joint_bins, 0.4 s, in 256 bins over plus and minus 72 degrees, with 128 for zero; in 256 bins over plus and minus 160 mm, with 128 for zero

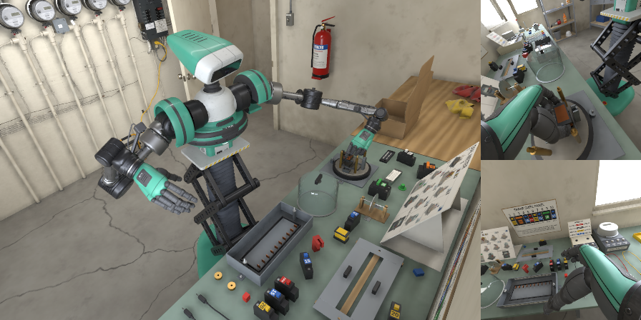R joints 12 62 36 110 -85 88 -140, 422 -375 372, 12 70 -71, 98 -18 -1, 96, tips 15 -12 123, 21 106 124, 4 106 125, -13 107 122, -28 104 102. L joints 48 62 -37 59 106 -106 -79, 407 451 89, -35 -8 -94, -21 98 0, 23, tips 14 -21 124, 15 -73 125, 6 -45 63, -10 -43 56, -22 -42 50. Torso joints 304. Base. Camera 1066 -623 912, -68 47 -57, 62 78 -9

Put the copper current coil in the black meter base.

128 128 128 128 128 128 128 255 128 128 128 128 128 128 128 128 128 128 128 128 128 128 128 127 127 128 126 127 129 126 20 128 128 128 128 128 128 128 128 128 128 128 128 128 128 128 128 128 128 128
